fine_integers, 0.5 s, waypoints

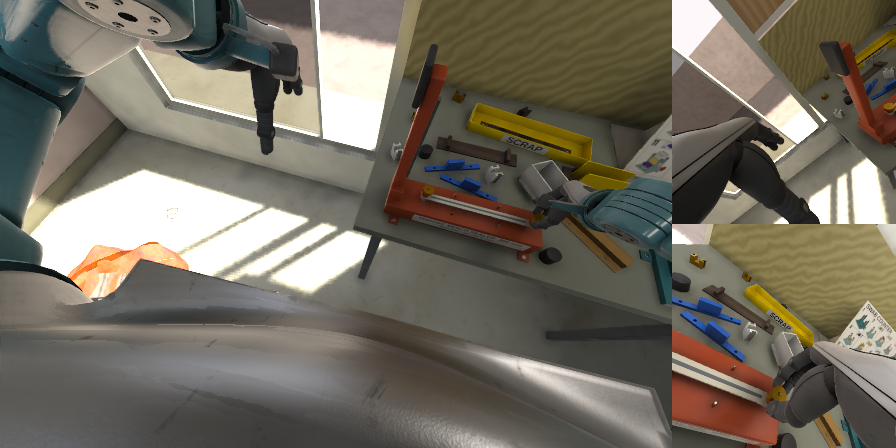R 459 -350 884, 0 0 -100, 93 -38 0, 18, tips 15 28 124, 24 61 125, 6 61 126. L 387 158 1107, 0 0 -100, -100 0 0, 96, tips 15 12 123, 21 -106 124, 4 -106 125. Base. Camera 121 15 1359, 42 10 -90, 24 -97 0
45853,-34996,88445,-26020,-17528,-18,1752,1457,2840,12418,2392,6062,12532,641,6120,12561,38687,15805,110711,-22215,22213,4,9600,1522,1199,12310,2118,-10567,12424,410,-10620,12530,0,0,0

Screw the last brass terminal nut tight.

45796,-35207,88428,-30795,-6448,33,295,1521,3979,12123,2292,5587,12360,611,5569,12310,38729,15792,110699,-22218,22216,5,9600,1522,1198,12310,2118,-10567,12424,410,-10620,12530,2,0,0
